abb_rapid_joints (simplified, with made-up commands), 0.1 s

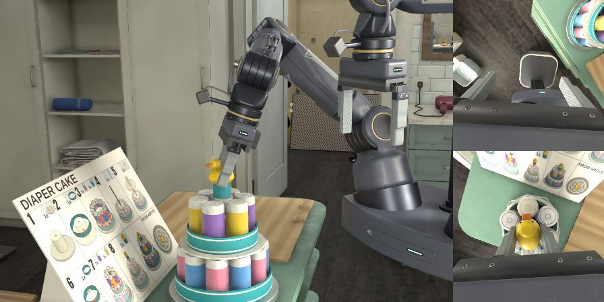R joints 13 40 53 90 -68 76 76, 543 -121 249, 32 -12 -94, -36 -93 0, 39. L joints -23 13 -1 85 -18 90 24, 416 162 375, 0 0 -100, 0 -100 0, 110. Torso joints 576. Base. Camera 1102 884 576, -48 -85 -23, -87 50 -2
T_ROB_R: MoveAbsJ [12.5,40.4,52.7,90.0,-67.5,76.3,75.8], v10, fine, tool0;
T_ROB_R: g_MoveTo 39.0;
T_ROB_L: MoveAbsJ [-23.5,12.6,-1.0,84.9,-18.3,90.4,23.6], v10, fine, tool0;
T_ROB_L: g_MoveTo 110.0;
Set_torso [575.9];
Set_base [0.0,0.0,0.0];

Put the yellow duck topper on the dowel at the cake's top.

T_ROB_R: MoveAbsJ [12.5,40.4,52.7,90.0,-67.5,76.3,75.7], v10, fine, tool0;
T_ROB_R: g_MoveTo 55.0;
